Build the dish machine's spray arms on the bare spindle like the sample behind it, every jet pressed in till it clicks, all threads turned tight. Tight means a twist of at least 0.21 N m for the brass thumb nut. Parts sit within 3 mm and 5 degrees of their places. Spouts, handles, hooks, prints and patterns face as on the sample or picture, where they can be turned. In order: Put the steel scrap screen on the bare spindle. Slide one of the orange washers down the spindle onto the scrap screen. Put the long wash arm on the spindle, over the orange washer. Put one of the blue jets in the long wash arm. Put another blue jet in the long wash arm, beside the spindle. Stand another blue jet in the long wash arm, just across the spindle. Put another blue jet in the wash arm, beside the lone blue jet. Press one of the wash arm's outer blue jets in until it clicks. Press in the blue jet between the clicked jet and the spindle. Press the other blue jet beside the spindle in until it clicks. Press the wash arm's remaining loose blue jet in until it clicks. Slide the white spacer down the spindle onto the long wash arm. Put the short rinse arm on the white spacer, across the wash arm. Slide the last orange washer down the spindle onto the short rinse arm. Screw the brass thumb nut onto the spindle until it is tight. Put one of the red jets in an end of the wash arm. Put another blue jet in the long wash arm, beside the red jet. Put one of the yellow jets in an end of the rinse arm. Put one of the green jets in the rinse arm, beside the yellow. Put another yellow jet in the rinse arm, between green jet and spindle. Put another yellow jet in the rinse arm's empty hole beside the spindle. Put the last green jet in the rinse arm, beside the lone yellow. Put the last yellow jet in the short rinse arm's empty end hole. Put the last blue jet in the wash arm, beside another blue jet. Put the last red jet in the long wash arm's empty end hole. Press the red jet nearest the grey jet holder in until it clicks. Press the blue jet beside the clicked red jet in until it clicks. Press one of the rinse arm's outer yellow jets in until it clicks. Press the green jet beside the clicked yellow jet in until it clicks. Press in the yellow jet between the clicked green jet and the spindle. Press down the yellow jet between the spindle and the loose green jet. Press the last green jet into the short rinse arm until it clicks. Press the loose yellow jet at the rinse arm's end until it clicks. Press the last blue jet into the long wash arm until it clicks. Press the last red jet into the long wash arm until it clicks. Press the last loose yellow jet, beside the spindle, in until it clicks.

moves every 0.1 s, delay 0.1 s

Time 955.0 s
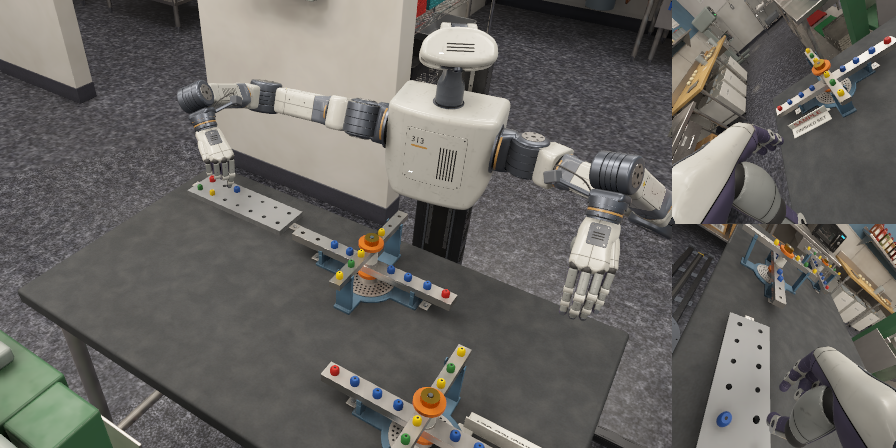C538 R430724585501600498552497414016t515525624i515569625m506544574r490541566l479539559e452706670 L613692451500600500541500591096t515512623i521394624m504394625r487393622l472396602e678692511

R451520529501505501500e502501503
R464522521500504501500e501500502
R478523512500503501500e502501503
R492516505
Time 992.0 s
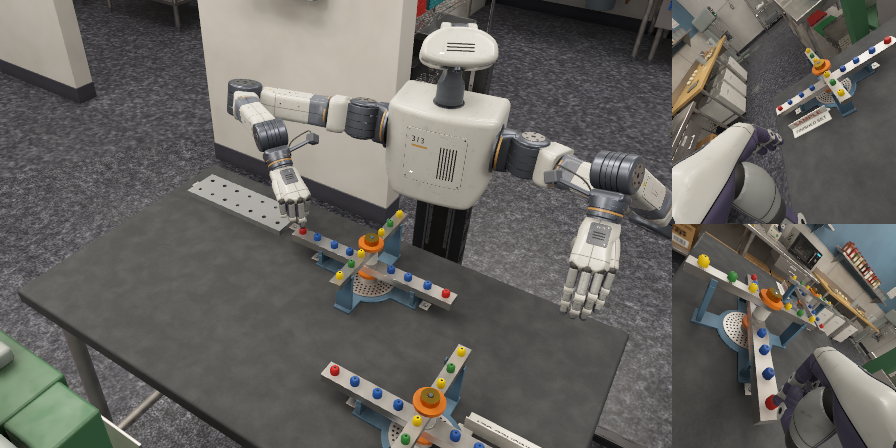C538 R485724539508598484545482412000t521544581i518547624m506544574r490540566l478539560e440694642 L613692451500600500541500591096t515512623i521394624m504394625r487393622l472396602e678692511

R496526501
R496527501i499502501
hold
R496528501
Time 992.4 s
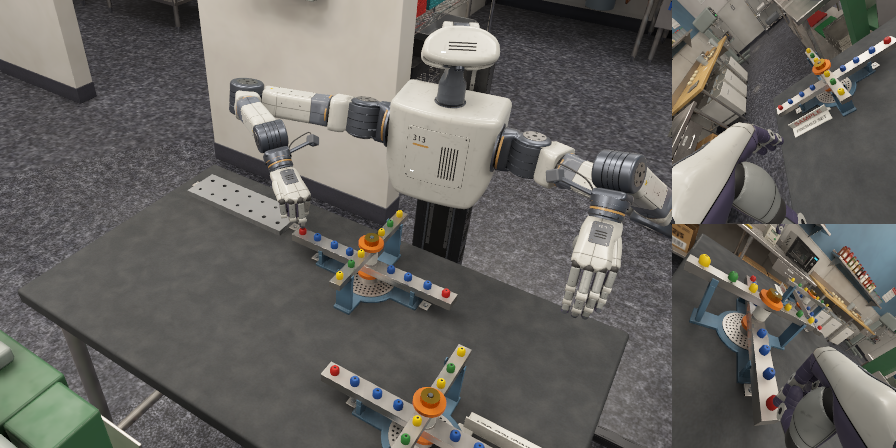C538 R485725539508598481544480413000t521544581i517546624m506544574r490540566l478539560e441695644 L614692452500600500541500591096t515512623i521394624m504394625r487393622l472396602e678692511

Ri499503501
hold
R496525500
R498514499i499503501
R499501498i499503501
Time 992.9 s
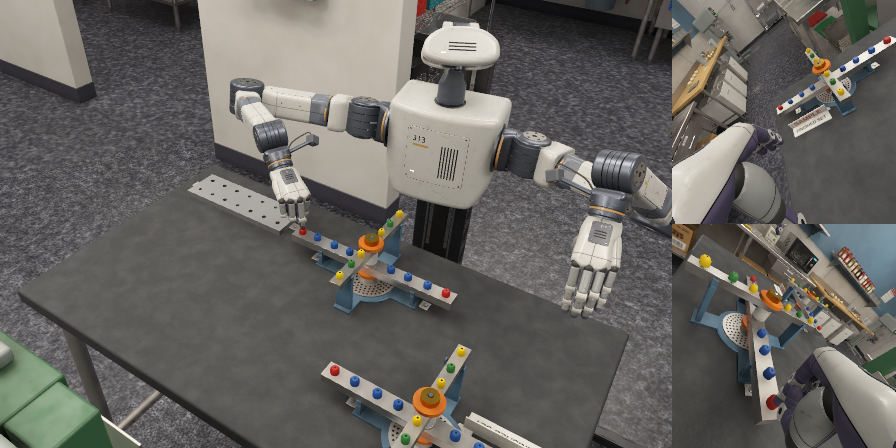C538 R485725539508598481544479413000t521544581i517547624m506544574r490540566l478539560e441695644 L614692452500600500541500591096t515512623i521394624m504394625r487393622l472396602e678692511

R500492498i499503501
R502486498501499501500i499502501
R511484494500495501500i500501500
R519488488500491501500i500498499e497487477
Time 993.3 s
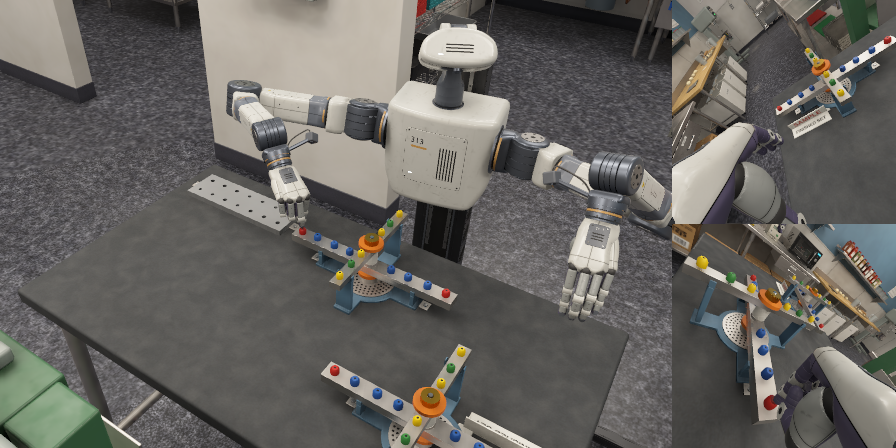C538 R484722538508598485545483412000t521544581i517550625m506544574r490540566l478539560e440694642 L612692451500600501541500591096t515512623i521394624m504394625r487393622l472396602e678692511

R524499483500489500500
R522508483500490500500i500499500
R515512491500493500500
R506510497i500499500
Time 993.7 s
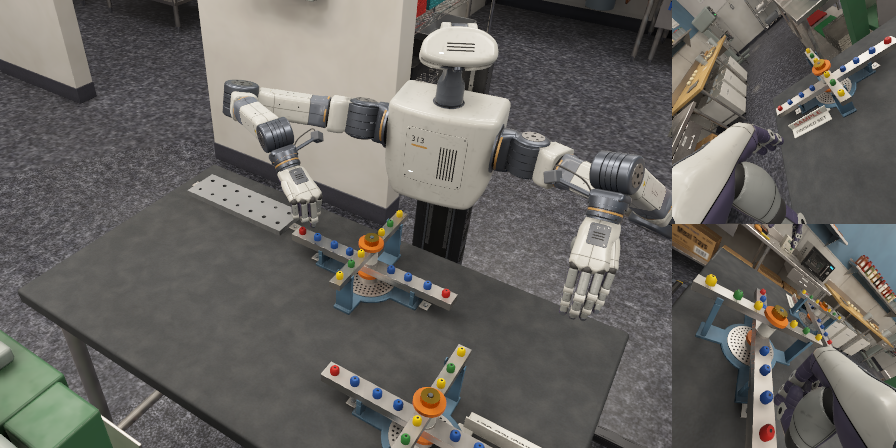C538 R492721533509599486555483418000t521544581i517548624m506544574r490540566l478539560e439690632 L613692451500600500541500591096t515512623i521394624m504394625r487393622l472396602e678692511

R500511501i500499500
R498515501
R498519501
R497524501
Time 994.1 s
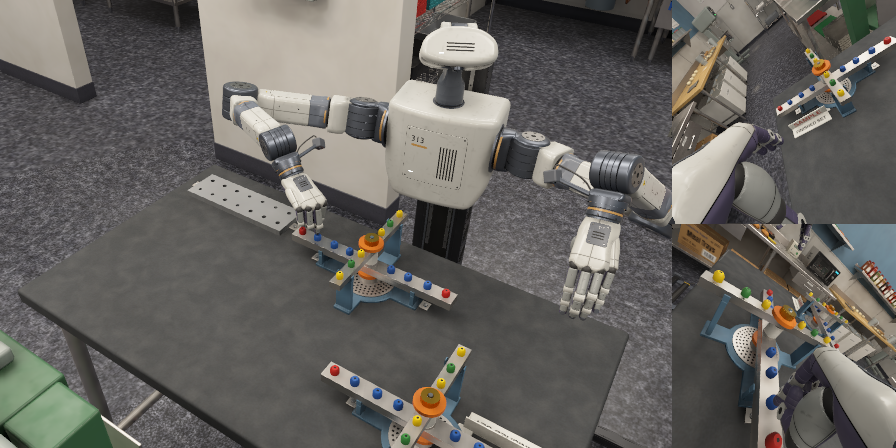C538 R494724532509598485558482420000t521544581i517547624m506544574r490540566l478539560e439691631 L613692451500600500541500591096t515512623i521394624m504394625r487393622l472396602e678692511

R496527501i500502501
R495529501
hold
R496530501i499503501
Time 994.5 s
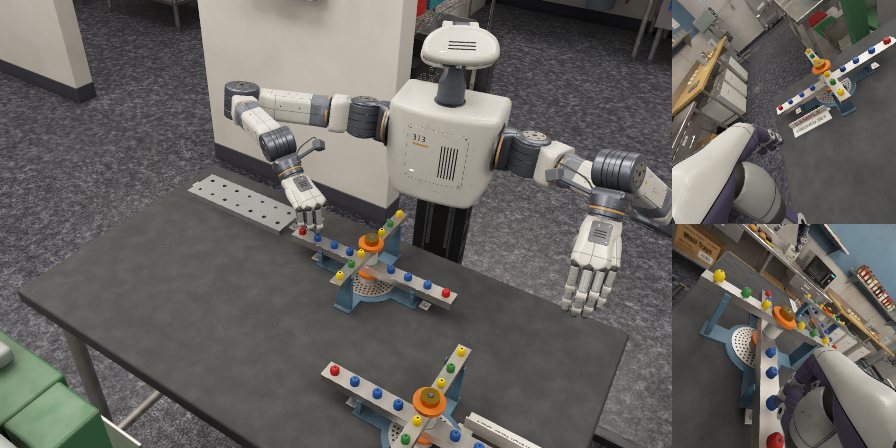C538 R494724532510598482557479420000t521544581i518546624m506544574r490540566l478539560e439692632 L614692452500600500541500591096t515512623i521394624m504394625r487393622l472396602e678692511

hold
Ri499503501
hold
R497522499i499503501
R499508498
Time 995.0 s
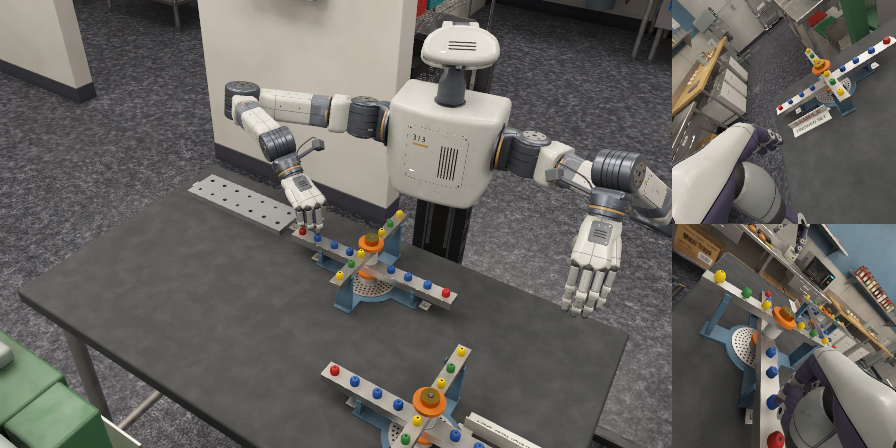C538 R494724533511598481557479421000t521544581i517547624m506544574r490540566l478539560e439692633 L613692452500600500541500591096t515512623i521394624m504394625r487393622l472396602e678692511

R500498497i499503501
R500490497e501490493
R506481500501499501500
R517474504500496500500i500499500
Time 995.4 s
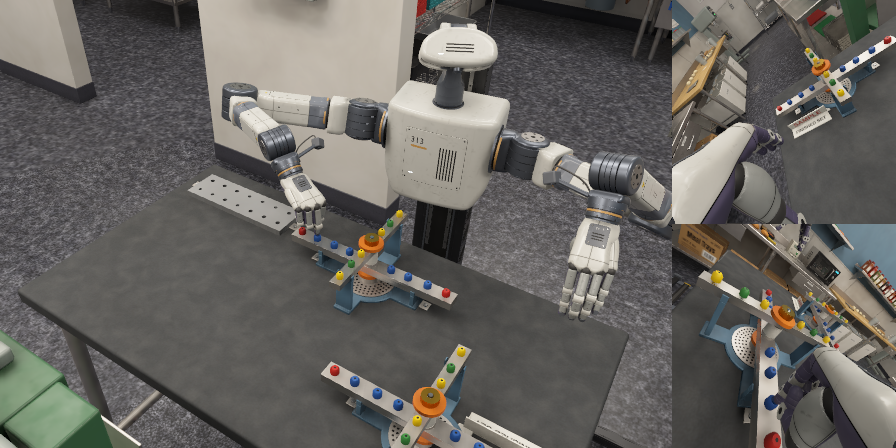C538 R493723532510599486558483420000t521544581i517550625m506544574r490540566l478539560e439691631 L612692451500600501541499591096t515512623i521394624m504394625r487393622l472396602e678692511

R532473506500491500500i500498499
R545475507500488500500
R554477508501485500500i500499500
R560480510501484500500
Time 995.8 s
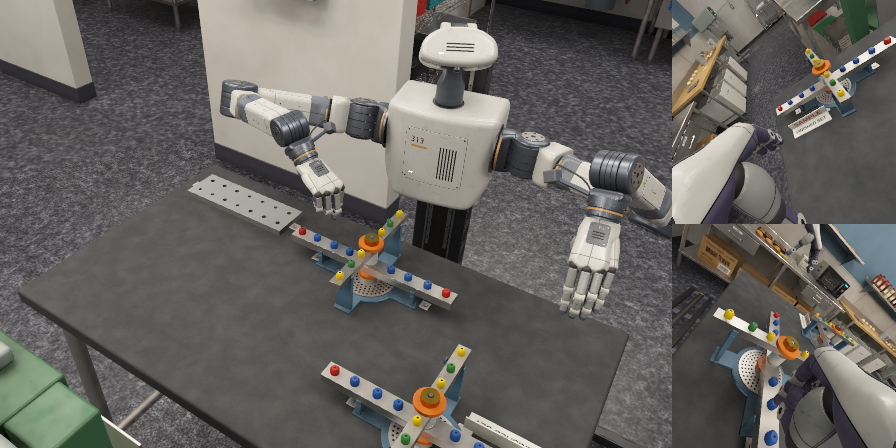C538 R506713534511599487566483427000t521544581i517548624m506544574r490540566l478539560e439686625 L612692451500600500541500591096t515512623i521394624m504394625r487393622l472396602e678692511

R561483510500484500500e509479461
R560487510500484500500e512478460
R557492509500484500500e514480460
R551499508500486499500e514486463
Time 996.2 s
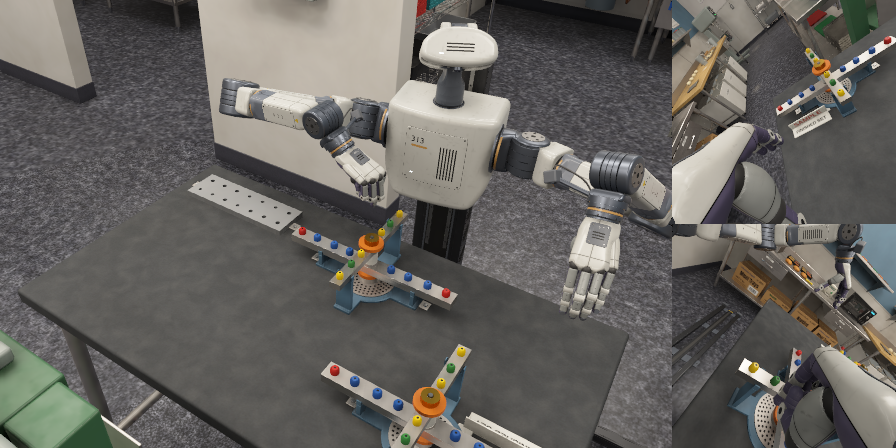C538 R529706537513599490580484443000t521544581i517548625m506544574r490540566l478539560e442678610 L613692451500600500541500591096t515512623i521394624m504394625r487393622l472396602e678692511

R538505506500490499500e511493471
R520509504500494499500
R506511502
R500510501
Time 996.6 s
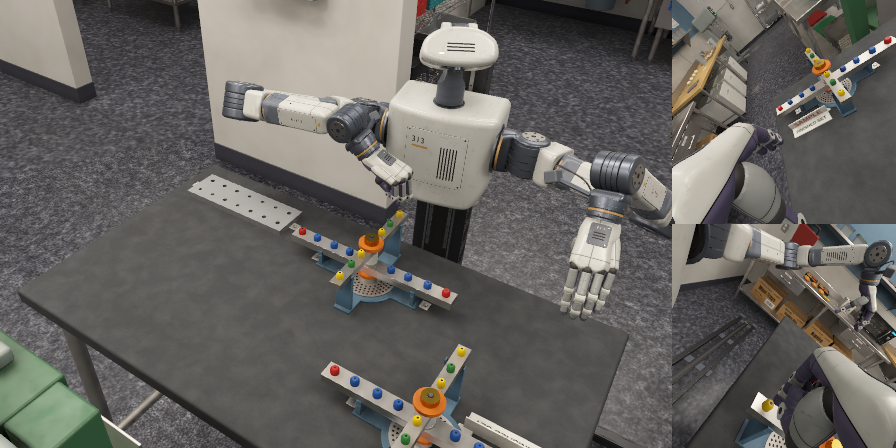C538 R542708539514599492587483453000t521544581i517548625m506544574r490540566l478539560e446674599 L613692451500600500541500591096t515512623i521394624m504394625r487393622l472396602e678692511

R499511500
R499513499
R499516500
R497520501
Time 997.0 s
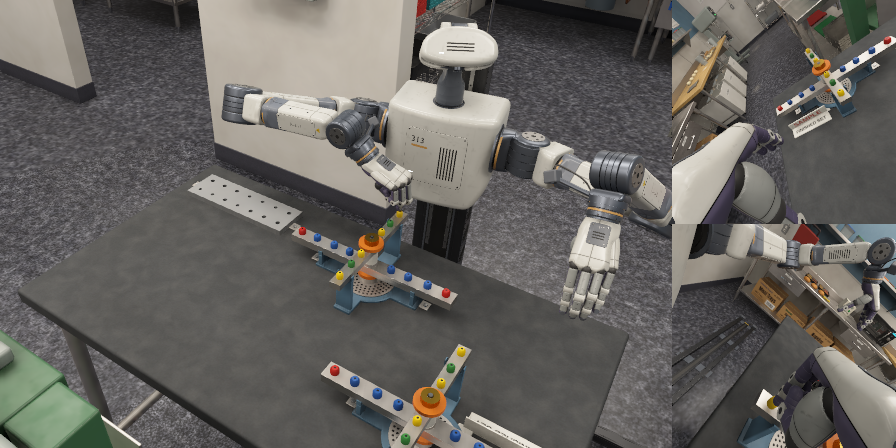C538 R542711539515598491587482453000t521544581i517546624m506544574r490540566l478539560e446676599 L613692451500600500541500591096t515512623i521394624m504394625r487393622l472396602e678692511

R496524500
R496527500i500503501
R496528500
Ri499504501
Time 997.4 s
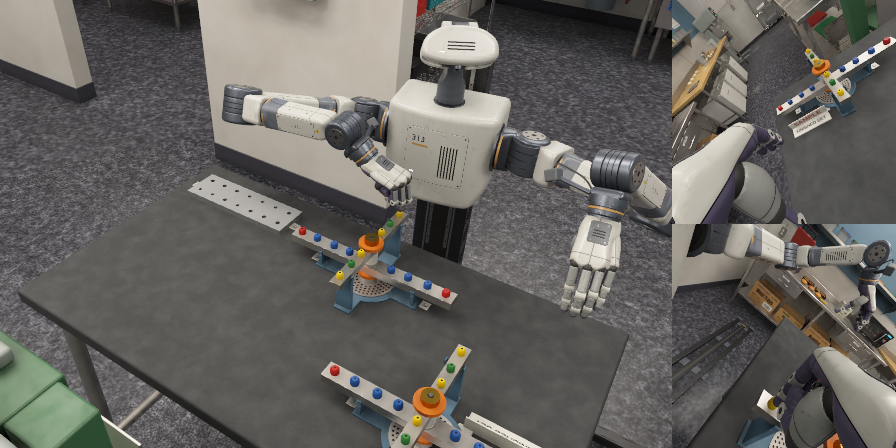C538 R542711539517598489586480453000t521544581i518546624m506544574r490540566l478539560e445678599 L613692452500600500541500591096t515512623i521394624m504394625r487393622l472396602e678692511

hold
Ri499503501
Ri499504501
R497526500
R498515499e503497496
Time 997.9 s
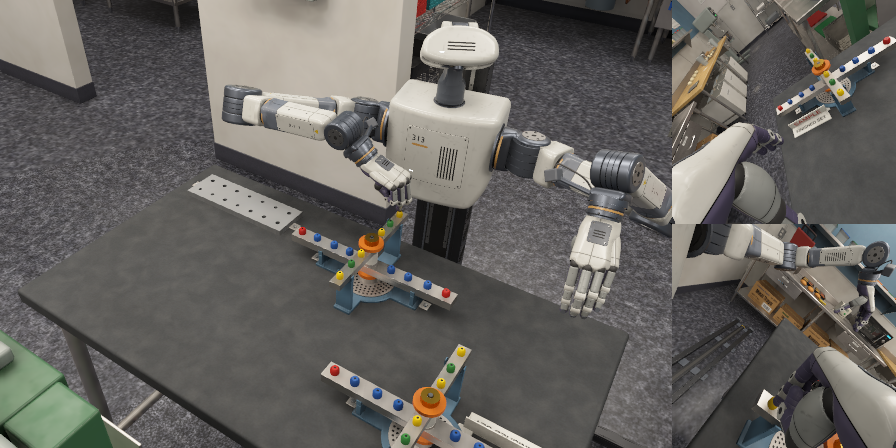C538 R542711539518598489586479453000t521544581i517546624m506544574r490540566l478539560e445678600 L613692452500600500541500591096t515512623i521394624m504394625r487393622l472396602e678692511

R500504499i499506502
R500495498i499507502
R499489497i500502501
R494485489i500499500
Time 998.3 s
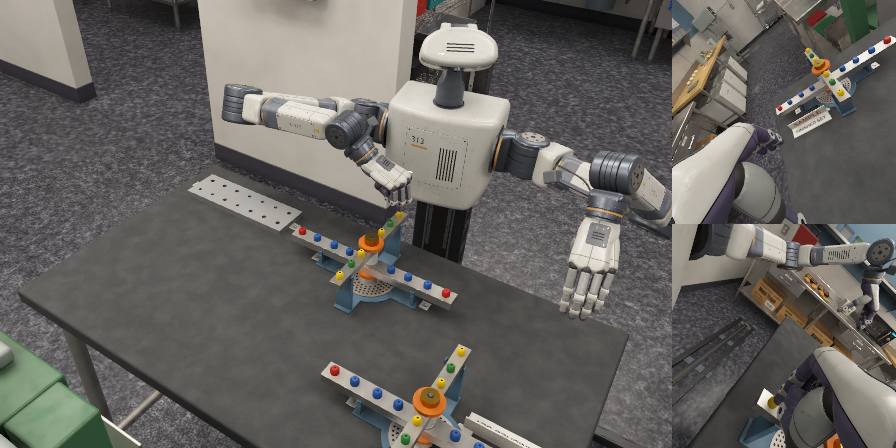C538 R542711539515598492587482453000t521544581i517550625m506544574r490540566l478539560e446677599 L612692451500600500541500591096t515512623i521394624m504394625r487393622l472396602e678692511

R489488481i500498500
R485499475i500497499
R485508475e501505494
R490511484e500504497
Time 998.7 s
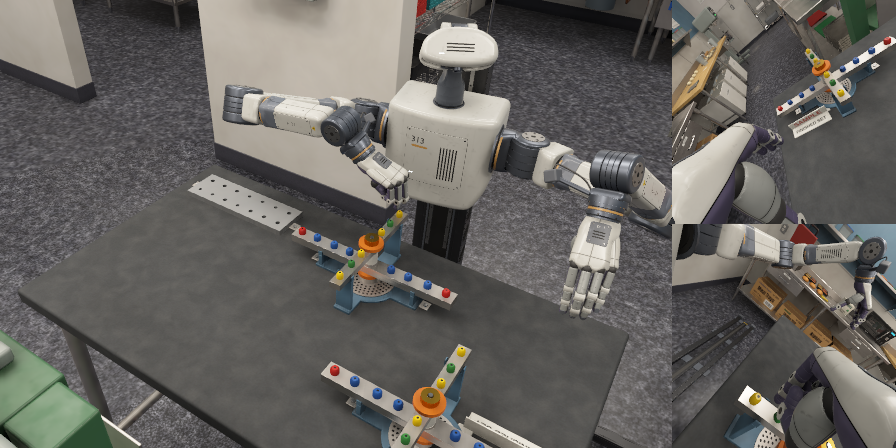C538 R538707533515599492587483453000t521544581i517549625m506544574r490540566l478539560e446677597 L613692451500600500541500591096t515512623i521394624m504394625r487393622l472396602e678692511

R496509494
R499511500
R499515501
R498518500
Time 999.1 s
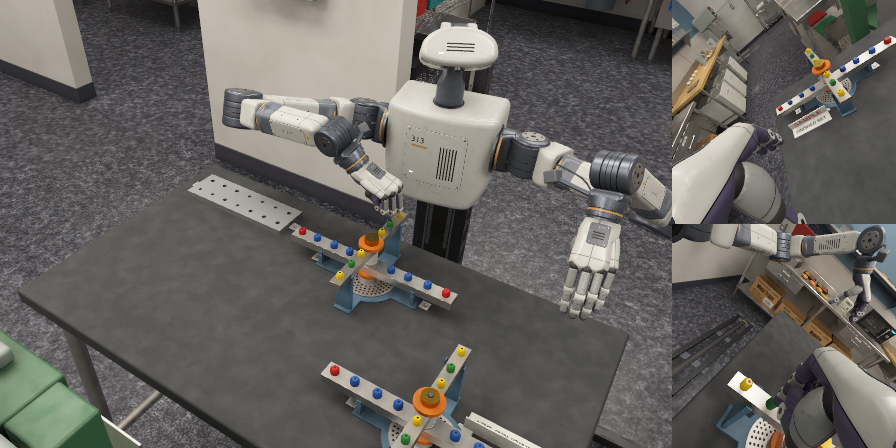C538 R536711529515599492587483453000t521544581i517546624m506544574r490540566l478539560e446678596 L613692451500600500541500591096t515512623i521394624m504394625r487393622l472396602e678692511

R497522500i500502501
R497526500
R497528500502500502500
R497529500i499503501
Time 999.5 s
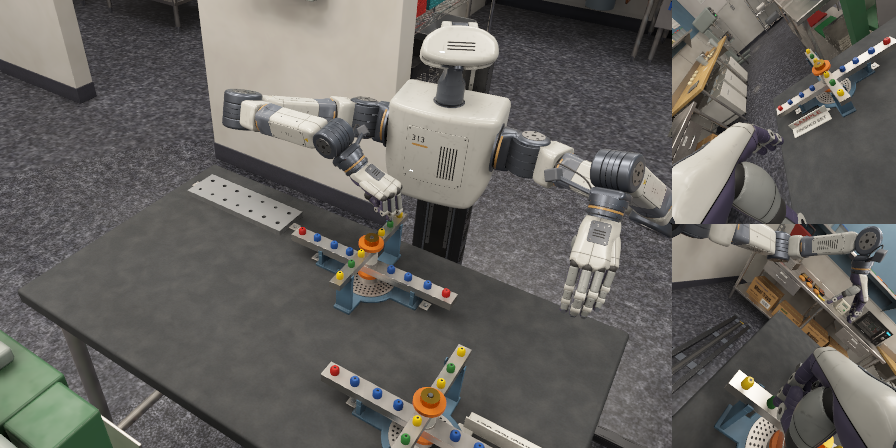C538 R536711529516598489586480453000t521544581i518546624m506544574r490540566l478539560e445680597 L613692452500600500541500591096t515512623i521394624m504394625r487393622l472396602e678692511

R498502496501500500500
hold
Ri500502501
Ri500501500
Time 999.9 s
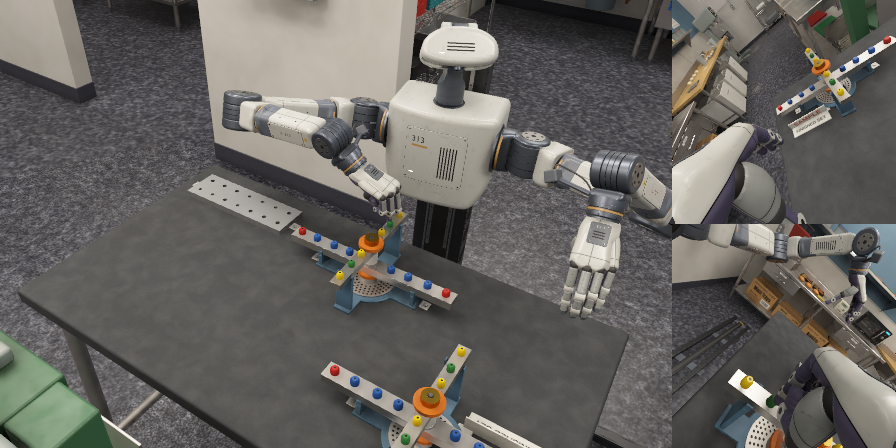C538 R535711528517598489586480453000t521544581i517548625m506544574r490540566l478539560e445681597 L613692451500600500541500591096t515512623i521394624m504394625r487393622l472396602e678692511

hold
R501502501
hold
R500498501501500502500
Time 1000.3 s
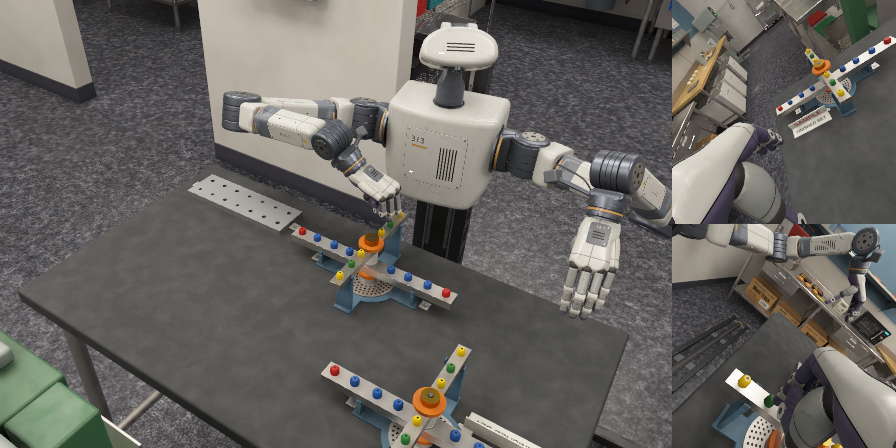C538 R535711528517598489586480453000t521544581i517547624m506544574r490540566l478539560e445681597 L613692451500600500541500591096t515512623i521394624m504394625r487393622l472396602e678692511

R501494501502500503500
R503491502
R503490500i500501500
R497491491e503495496
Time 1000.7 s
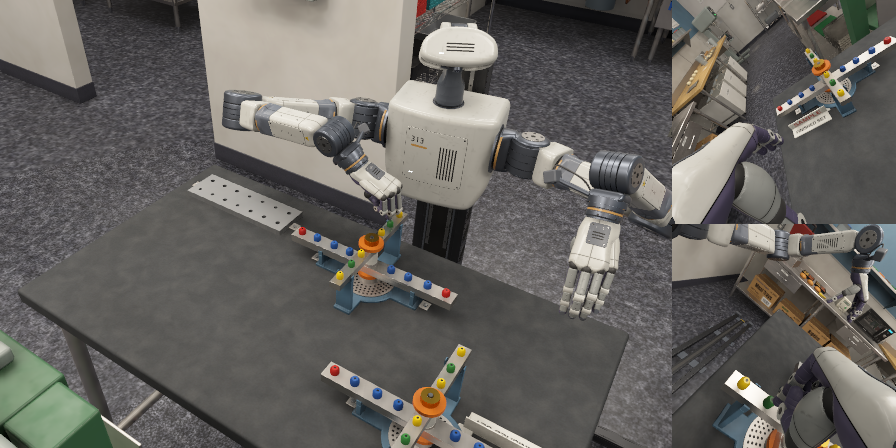C538 R535710529515599491586483452000t521544581i518546624m506544574r490540566l478539560e446679596 L613692451500600500541500591096t515512623i521394624m504394625r487393622l472396602e678692511

R490493482i500501500e503498494
R487501477i500501500e502503493
R488509481e501507494
R493511488i500501500
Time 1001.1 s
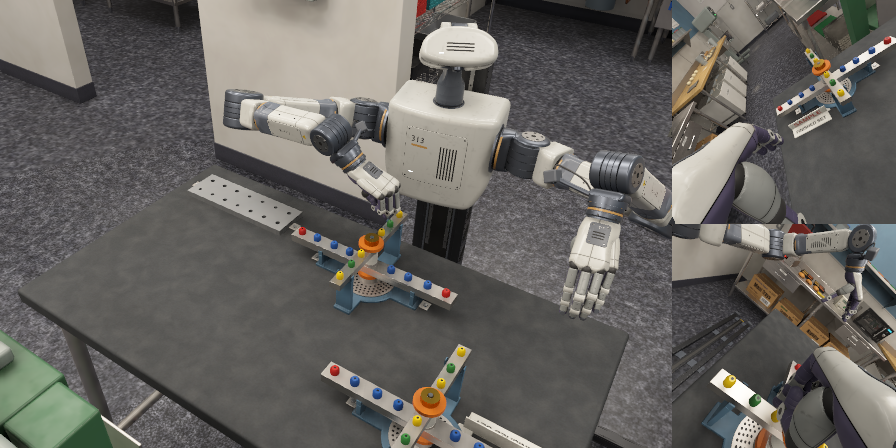C538 R533707524515599491586483452000t521543581i518545624m506544574r490540566l478539560e447678594 L613692451500600500541500591096t515512623i521394624m504394625r487393622l472396602e678692511

R497510496
R499512500i500501500
R499516501
R498519500i500501500
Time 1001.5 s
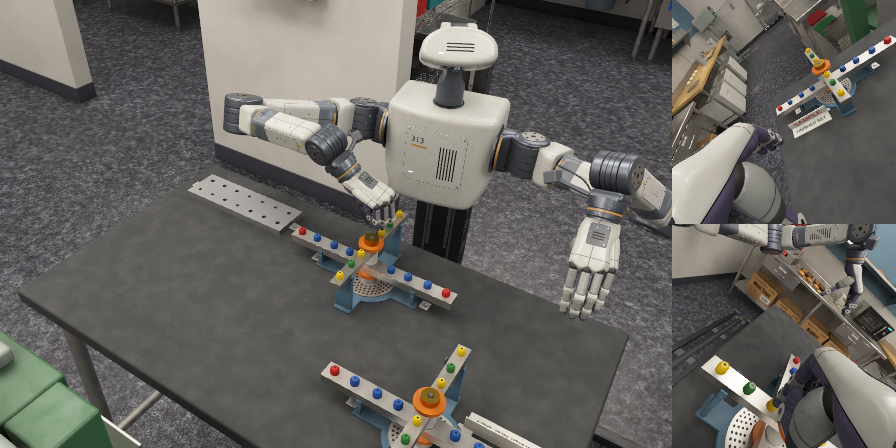C538 R531711521515599491586483452000t521543581i518545623m506544574r490540566l478539560e447681593 L613692451500600500541500591096t515512623i521394624m504394625r487393622l472396602e678692511

R497525499
R496528500i499502501
R496531500i499503501
R496531499503499502500
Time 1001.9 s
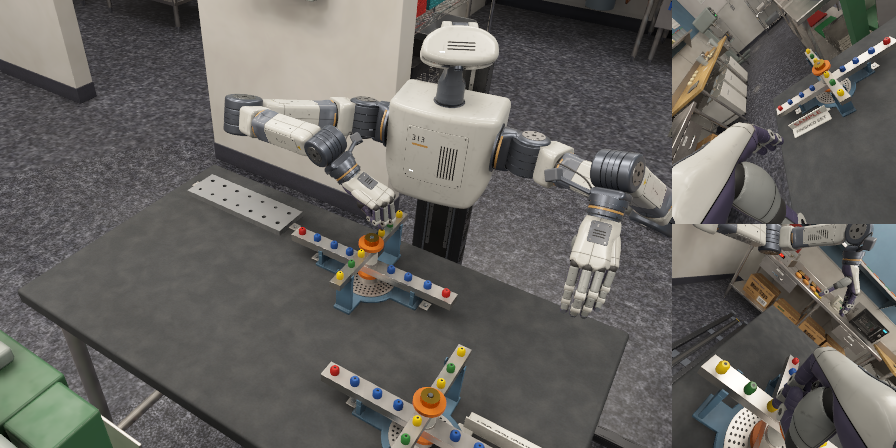C538 R531711521516598489586480452000t521543581i518544623m506544574r490540566l478539560e446682594 L613692452500600500541500591096t515512623i521394624m504394625r487393622l472396602e678692511

Ri499503501
Ri499504501
hold
Ri499505502
R498521499i499506502
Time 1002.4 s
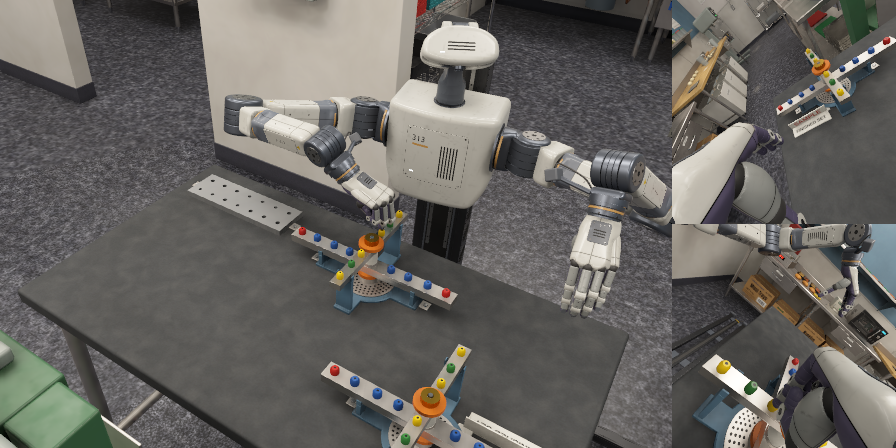C538 R531711521517598488586480453000t521543581i518544623m506544574r490540566l478539560e446683594 L613692452500600500541500591096t515512623i521394624m504394625r487393622l472396602e678692511

R499507499e502493498
R501498498i498506502e504492495
R501490498i498507502e503491497
R496486492i498508502e503494496
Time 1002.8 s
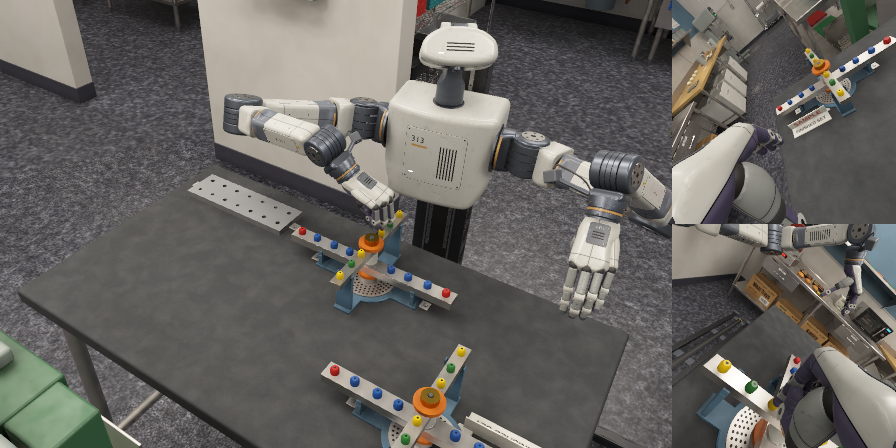C538 R531711521515598491586482453000t521543581i518546624m506544574r490540566l478539560e446681593 L612692451500600500541500591096t515512623i521394624m504394625r487393622l472396602e678692511

R489485483i500501500
R481492469i500498500
R475498458
R475505458e508508481
